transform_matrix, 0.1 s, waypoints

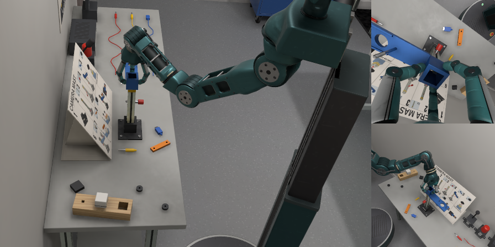R 588 -204 275, 1 -2 -100, -41 91 -2, 44, tips 0 -27 151, 28 16 152, -28 16 152. Base. Camera 74 1103 1360, 15 -72 -68, -94 -31 12
matrix: -0.911 -0.412 0.013 0.588 -0.412 0.911 -0.020 -0.204 -0.004 -0.024 -1.000 0.275; gripper: 0.044; thumb: 0.000 -0.027 0.151; index: 0.028 0.016 0.152; middle: -0.028 0.016 0.152
base: 0.000 0.000 0.000

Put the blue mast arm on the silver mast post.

matrix: -0.915 -0.404 0.004 0.587 -0.404 0.915 -0.020 -0.205 0.004 -0.020 -1.000 0.274; gripper: 0.029; thumb: 0.000 -0.010 0.143; index: -0.006 0.003 0.134; middle: 0.006 0.004 0.136
